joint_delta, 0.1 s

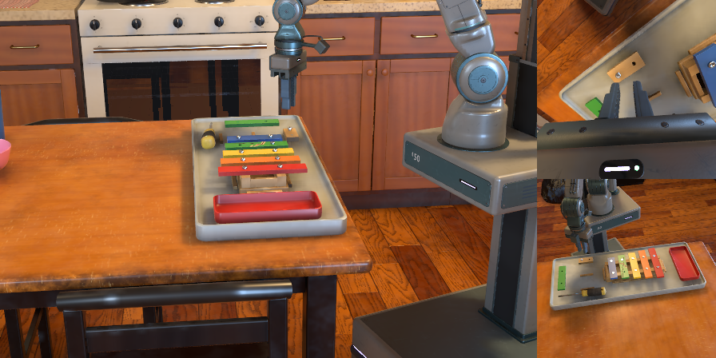R joints 29 18 -5 115 2 47 13, 422 -244 111, 1 0 -100, 76 65 0, 19. Torso joints 405. Camera 1243 1421 630, -39 -85 -36, -91 42 -1

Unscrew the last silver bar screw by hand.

R411505452489520511808500
